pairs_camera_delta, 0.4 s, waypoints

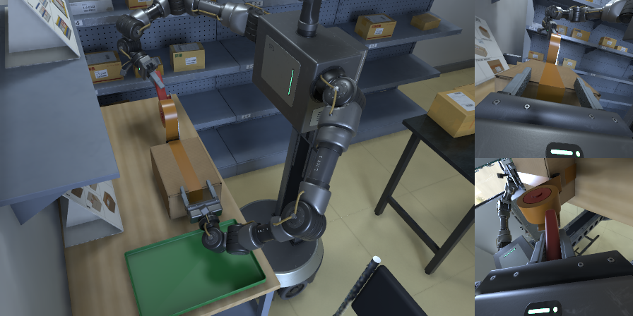R -308 -285 1521, 61 80 0, -28 21 94, 22. L -145 101 1316, -37 -78 51, 92 -22 32, 85. Base. Camera 1123, 6 -73 -68

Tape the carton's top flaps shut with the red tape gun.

R: position x=+7 y=+23 z=-7 rotation rx=+3.4 ry=-0.7 rz=+1.2 grip=-22 | L: position x=+0 y=+4 z=+3 rotation rx=-0.5 ry=+0.3 rz=-0.2 grip=+1
